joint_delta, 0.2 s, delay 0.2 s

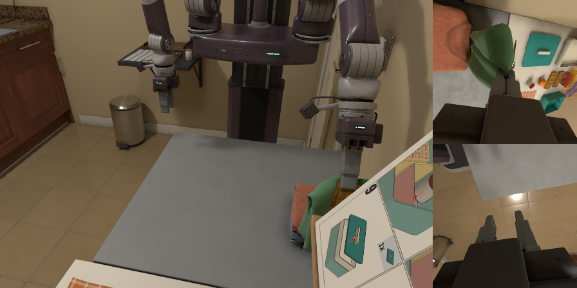R joints 22 28 38 125 1 -10 -113, 264 -271 942, -1 0 -100, 100 0 -1, 34. L joints 6 60 6 61 0 28 83, 688 255 1042, 42 5 -91, 91 -2 42, 6. Torso joints 841. Base. Camera 1194 106 1424, -82 -18 -54, -21 98 1

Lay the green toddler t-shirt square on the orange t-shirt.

L500509510502498474501501 B500500500
